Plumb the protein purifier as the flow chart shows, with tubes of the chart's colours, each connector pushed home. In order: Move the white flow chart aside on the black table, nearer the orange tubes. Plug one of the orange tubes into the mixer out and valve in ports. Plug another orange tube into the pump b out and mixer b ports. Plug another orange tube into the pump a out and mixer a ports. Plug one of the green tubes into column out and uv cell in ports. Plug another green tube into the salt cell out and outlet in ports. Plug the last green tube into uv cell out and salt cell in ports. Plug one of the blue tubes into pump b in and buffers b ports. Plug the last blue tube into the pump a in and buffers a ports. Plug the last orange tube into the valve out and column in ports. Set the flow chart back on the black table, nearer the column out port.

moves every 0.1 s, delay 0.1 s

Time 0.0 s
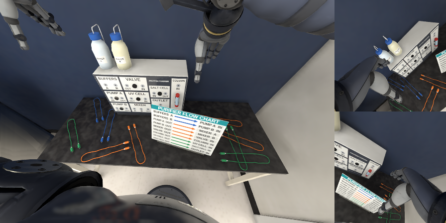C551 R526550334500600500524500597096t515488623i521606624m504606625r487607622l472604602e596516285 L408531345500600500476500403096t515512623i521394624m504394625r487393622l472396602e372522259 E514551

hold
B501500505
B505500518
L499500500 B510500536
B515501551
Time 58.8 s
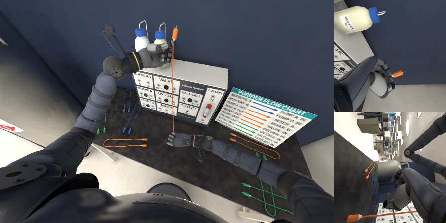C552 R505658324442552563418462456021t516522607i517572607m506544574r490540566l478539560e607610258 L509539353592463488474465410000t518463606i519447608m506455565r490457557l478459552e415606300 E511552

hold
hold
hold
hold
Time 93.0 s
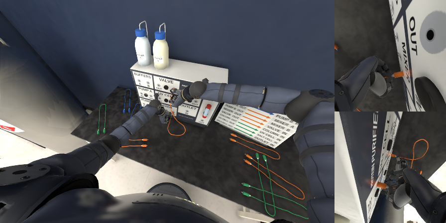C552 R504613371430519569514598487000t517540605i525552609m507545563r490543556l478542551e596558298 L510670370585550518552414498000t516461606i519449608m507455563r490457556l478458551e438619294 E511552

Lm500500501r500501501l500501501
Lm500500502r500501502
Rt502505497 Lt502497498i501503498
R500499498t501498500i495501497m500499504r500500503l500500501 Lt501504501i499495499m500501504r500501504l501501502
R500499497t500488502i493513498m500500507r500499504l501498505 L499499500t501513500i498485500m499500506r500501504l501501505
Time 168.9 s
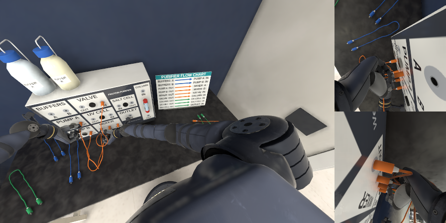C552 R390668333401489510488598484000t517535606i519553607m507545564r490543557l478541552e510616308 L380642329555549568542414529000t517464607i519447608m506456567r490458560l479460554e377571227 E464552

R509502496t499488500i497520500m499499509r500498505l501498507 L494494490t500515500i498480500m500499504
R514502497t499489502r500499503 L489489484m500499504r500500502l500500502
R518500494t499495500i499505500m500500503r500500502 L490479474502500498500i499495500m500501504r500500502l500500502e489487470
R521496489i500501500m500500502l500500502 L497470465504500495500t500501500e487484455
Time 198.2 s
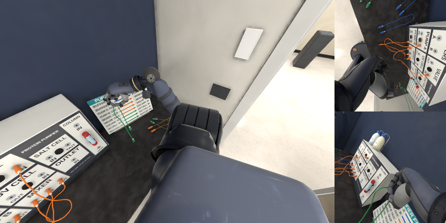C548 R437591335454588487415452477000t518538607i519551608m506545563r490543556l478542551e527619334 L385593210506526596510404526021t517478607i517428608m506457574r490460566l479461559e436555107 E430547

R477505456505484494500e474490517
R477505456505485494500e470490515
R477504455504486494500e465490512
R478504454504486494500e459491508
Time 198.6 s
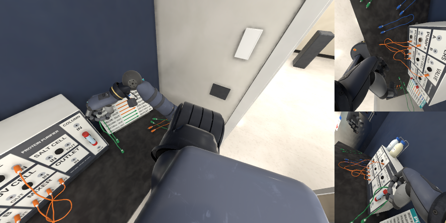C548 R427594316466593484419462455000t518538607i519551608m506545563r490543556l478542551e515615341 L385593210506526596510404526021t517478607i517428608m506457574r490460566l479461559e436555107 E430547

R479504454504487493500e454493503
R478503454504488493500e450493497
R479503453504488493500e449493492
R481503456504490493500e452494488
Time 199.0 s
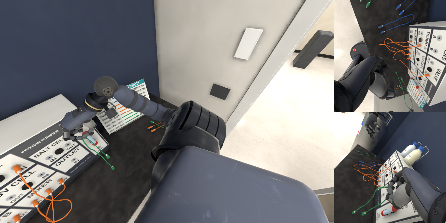C548 R419596296479597485426474437000t518538607i519551608m506545563r490543556l478542551e494611340 L385593210506526596510404526021t517478607i517428608m506457574r490460566l479461559e436555107 E430547

R489501472502494496500
hold
R501499500
hold
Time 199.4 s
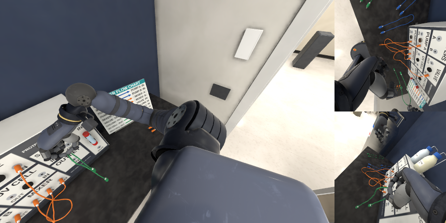C548 R416597286485598487430480431000t518538607i519551608m506545563r490543556l478542551e487610338 L385593210506526596510404525021t517478607i517428608m506457574r490460566l479461559e436555108 E430547

hold
hold
R498500499
hold
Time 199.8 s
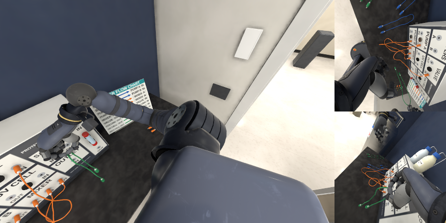C548 R415597286485598486430480431000t518538607i519551608m506545563r490543556l478542551e486610337 L385593210506526596510404525021t517478607i517428608m506457574r490460566l479461559e436555107 E430547

hold
hold
R493501482502496496500
R485502463503492493500
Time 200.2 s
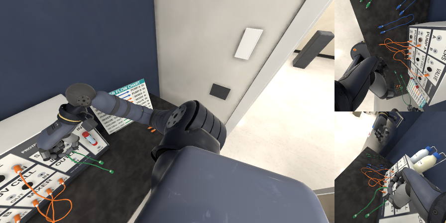C548 R415597285485598486431480431000t518538607i519551608m506545563r490543556l478542551e483610336 L385592210506526596510404525021t517478607i517428608m506457574r490460566l479461559e435555107 E430547

R482503456504492492500
R484503457504493492500
R486501461503493493500
R489500464502494494500
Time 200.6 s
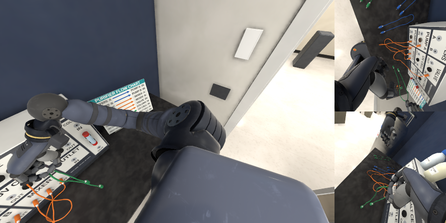C548 R409598268499600491438493422000t518538607i519551608m506545563r490543556l478542551e466605327 L385593210506526596510404525021t517478607i517428608m506457574r490460566l479461559e436555108 E430547

R490501466502495494500
R490502467502496495500e477484486
R490503469501498497500e483483494
R493507474e490493493
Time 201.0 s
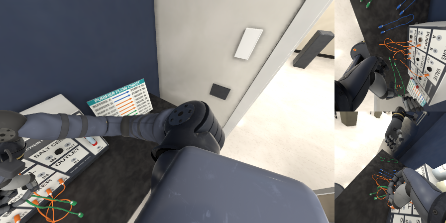C548 R404599253508600495443500418000t518538607i519551608m506545563r490543556l478542551e456599320 L385593210506526596510404525021t517478607i517428608m506457574r490460566l479461559e436555107 E430547

R501516490
R508524507
R513525518
R516523523
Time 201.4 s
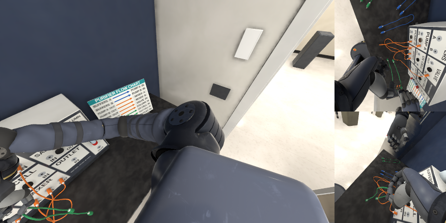C548 R405606251508600495443500418000t518538607i519551608m506545563r490543556l478542551e461603322 L385593210506526596510404525021t517478607i517428608m506457574r490460566l479461559e436555108 E430547

R518522526
R519522527
R521523529
R522523532
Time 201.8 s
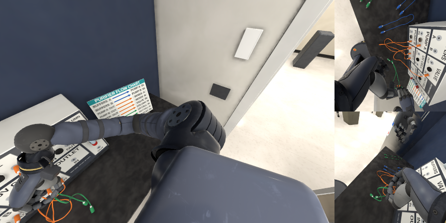C548 R413616261508600494443500418000t518538607i519551608m506545563r490543556l478542551e475609331 L385592210506526596510404525021t517478607i517428608m506457574r490460566l479461559e436555107 E430547

R524524534
R525525535
R525527535
R524527534
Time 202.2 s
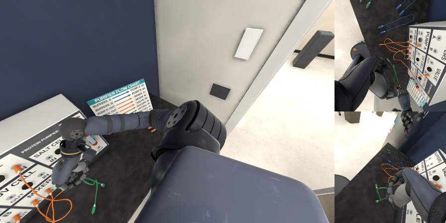C548 R423627276508600494443500418000t518538607i519551608m506545563r490543556l478542551e494610341 L385592210506526596510404525021t517478607i517428608m506457574r490460566l479461559e436555107 E430547

R523528533
R523529533
R523531533
R523532532
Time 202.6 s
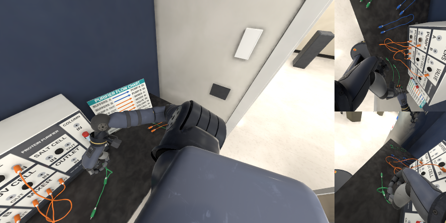C548 R433639291508600494443500418000t518538607i519551608m506545563r490543556l478542551e513607348 L385592210506526596510404525021t517478607i517428608m506457574r490460566l479461559e436555107 E430547

R522534531
R521535530
R519536528e526495500
R518538527
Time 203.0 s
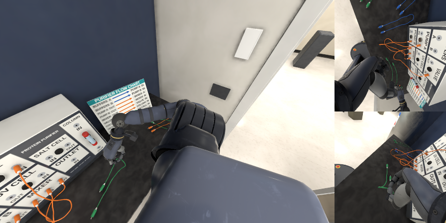C548 R442654304508600494443500418000t518538607i519551608m506545563r490543556l478542551e526603350 L385592210506526596510404525021t517478607i517428608m506457574r490460566l479461559e436555107 E430547

R518540525
R517541524
R515542521
R513542518
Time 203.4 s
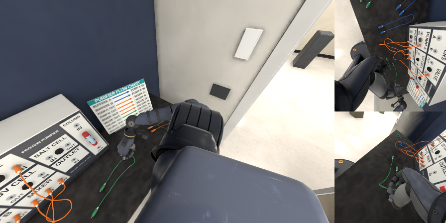C548 R449671314508599494443500418000t518538607i519551608m506545563r490543556l478542551e532604348 L385593210506526596510404525021t517478607i517428608m506457574r490460566l479461559e436555107 E430547

R511538515
R508533512
R506525508
R504518505
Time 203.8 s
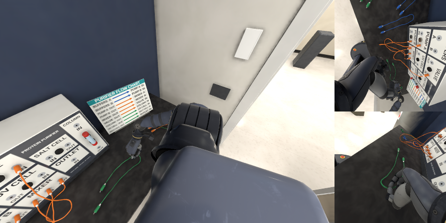C548 R454687321508599494443500418000t518538607i519551608m506545563r490543556l478542551e533608345 L385593210506526596510404525021t517478607i517428608m506457574r490460566l479461559e436555107 E430547

R503509503
R501503501
hold
hold
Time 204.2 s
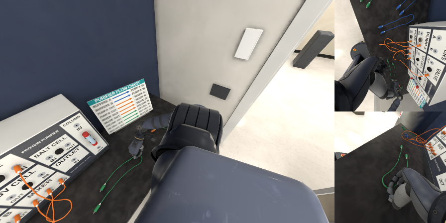C548 R454690322508600494443500418000t518538607i519551608m506545563r490543556l478542551e532609344 L385593210506526596510404525021t517478607i517428608m506457574r490460566l479461559e436555107 E430547

Rt501509495
Rt500503497i500498497m500500502r500499502l500499501
Rt500493500i499511499m500499505r500499504l501498505
Rt499485500i498520500m500497508r500497507
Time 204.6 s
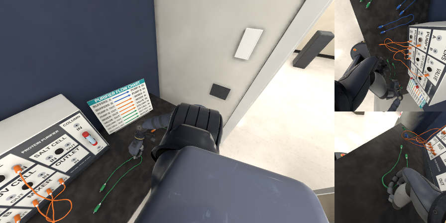C548 R454690322508600494443500418000t518538606i519553607m506545565r490542558l478540553e532609344 L385593210506526596510404525021t517478607i517428608m506457574r490460566l479461559e436555107 E430547

Rt499483501i497519500m500499508r500498507l501499507
Rt499489501m500500506r500499505
Rt500496500m500501504r500500502
Rt500499499i500501500r500500502l500500501
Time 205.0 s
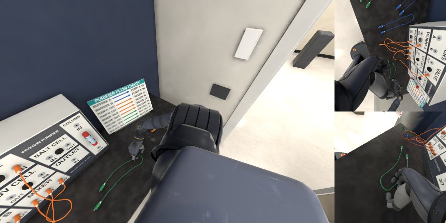C548 R454690322508600494443500418021t517522607i517572607m506543574r490540565l479539559e532609344 L385593210506526596510404525021t517478607i517428608m506457574r490460566l479461559e436555107 E430547

Rr500500501
hold
R500499500
R500495500
R500489500
R500482500
